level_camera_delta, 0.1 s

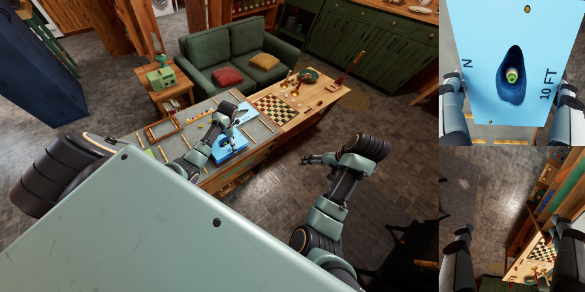R 427 580 242, 8 99 13, -85 0 53, 126, tips 0 -75 146, 12 74 147, -12 74 147. L 34 680 451, 0 100 0, 56 0 -83, 126, tips 0 83 141, 12 -82 142, -12 -82 142. Base. Head 32 58. Camera 757, 0 85 53, 100 0 0

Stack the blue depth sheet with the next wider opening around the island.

R500500500t500500500i500500500m500500500 L499515500t500491504i500507503m500508504 B500500500
